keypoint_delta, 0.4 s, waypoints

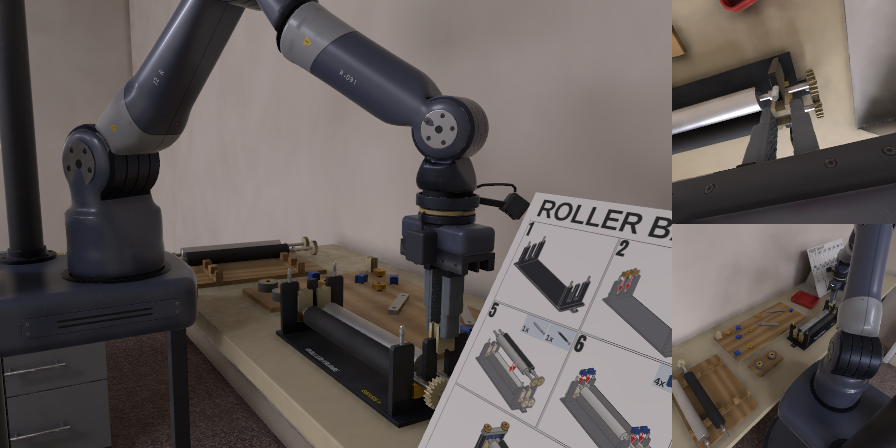R 124 233 673, -1 100 0, 49 1 -87, 16. Base. Camera 337, 0 17 99, 100 0 0

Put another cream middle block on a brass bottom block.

R499510500505501492497501506 B500500500
